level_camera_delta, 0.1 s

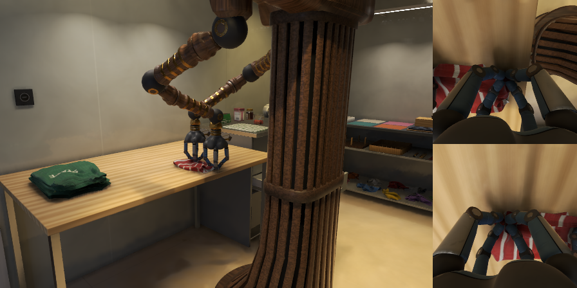R -126 501 1786, 0 100 0, -4 0 -100, 14, tips 0 -18 175, 13 1 173, 0 15 173, -14 0 173. L -2 501 1639, 0 100 0, 100 0 -4, 9, tips 0 15 174, 13 0 172, 0 -13 173, -15 0 173. Base. Camera 1319, 0 22 98, 100 0 0

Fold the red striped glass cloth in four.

R501502500500500500486t500522484i470499476m500468476r530500477 L500501500500500500491t500481487i470500478m500530476r533500475 B500500500
